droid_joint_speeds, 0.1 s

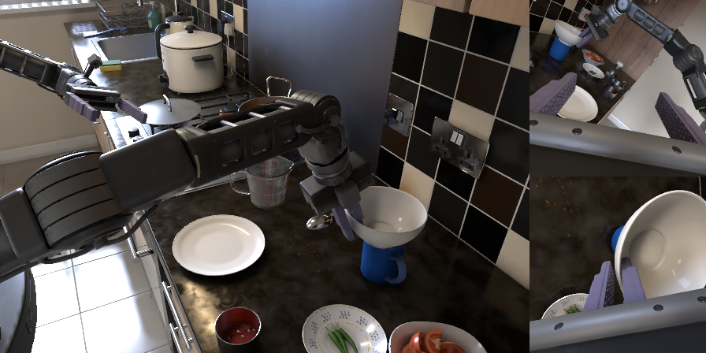R joints 15 50 36 53 -54 67 110, 743 -251 1043, 38 -3 -93, 92 -7 38, 13. L joints -66 -26 -91 124 44 69 79, 419 188 1158, 31 -95 -7, -88 -32 36, 110. Torso joints 575. Camera 322 -745 1545, 37 77 -53, 90 -44 0

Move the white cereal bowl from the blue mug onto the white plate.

[0.00, -0.02, 0.00, 0.00, 0.01, 0.02, -0.01, 1.00, 0.00, 0.00, 0.00, 0.00, 0.00, 0.00, 0.00, 0.00, 0.000]
